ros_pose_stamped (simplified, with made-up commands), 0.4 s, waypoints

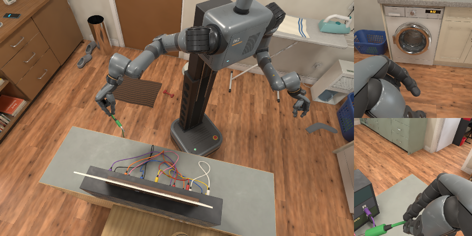R 52 -662 347, 48 -5 -87, -31 -94 -12, 0, tips 17 39 124, 24 53 126, 6 45 64, -14 42 57. L 482 239 207, 48 -30 -83, -35 -93 14, 12, tips 17 -27 123, 25 -66 125, 6 -44 75, -13 -40 67. Base. Camera 594 -684 1076, -43 31 -85, 52 85 5
right_pose: {position: {x: 0.0521, y: -0.6621, z: 0.3465}, orientation: {x: -0.954, y: 0.166, z: -0.250, w: 0.020}}
right_gripper: {position: 0.0000}
right_thumb: {thumb_x: 0.0166, thumb_y: 0.0393, thumb_z: 0.1242}
right_index: {index_x: 0.0240, index_y: 0.0533, index_z: 0.1257}
right_middle: {middle_x: 0.0056, middle_y: 0.0449, middle_z: 0.0636}
right_ring: {ring_x: -0.0135, ring_y: 0.0425, ring_z: 0.0565}
left_pose: {position: {x: 0.4821, y: 0.2392, z: 0.2074}, orientation: {x: 0.943, y: -0.150, z: 0.271, w: 0.118}}
left_gripper: {position: 0.0118}
left_thumb: {thumb_x: 0.0172, thumb_y: -0.0266, thumb_z: 0.1232}
left_index: {index_x: 0.0253, index_y: -0.0661, index_z: 0.1246}
left_middle: {middle_x: 0.0056, middle_y: -0.0438, middle_z: 0.0746}
left_ring: {ring_x: -0.0131, ring_y: -0.0402, ring_z: 0.0668}
base: {forward: 0.0000, left: 0.0000, turn_left: 0.000}

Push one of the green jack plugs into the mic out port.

right_pose: {position: {x: 0.0124, y: -0.6419, z: 0.4934}, orientation: {x: -0.958, y: 0.139, z: -0.249, w: 0.032}}
right_thumb: {thumb_x: 0.0185, thumb_y: 0.0531, thumb_z: 0.1195}
right_index: {index_x: 0.0229, index_y: 0.0378, index_z: 0.1193}
right_middle: {middle_x: 0.0056, middle_y: 0.0450, middle_z: 0.0636}
right_ring: {ring_x: -0.0134, ring_y: 0.0425, ring_z: 0.0564}
left_pose: {position: {x: 0.4822, y: 0.2393, z: 0.2073}, orientation: {x: 0.943, y: -0.150, z: 0.271, w: 0.118}}
left_thumb: {thumb_x: 0.0167, thumb_y: -0.0260, thumb_z: 0.1231}
left_index: {index_x: 0.0253, index_y: -0.0660, index_z: 0.1246}
left_middle: {middle_x: 0.0056, middle_y: -0.0437, middle_z: 0.0739}
left_ring: {ring_x: -0.0133, ring_y: -0.0398, ring_z: 0.0666}
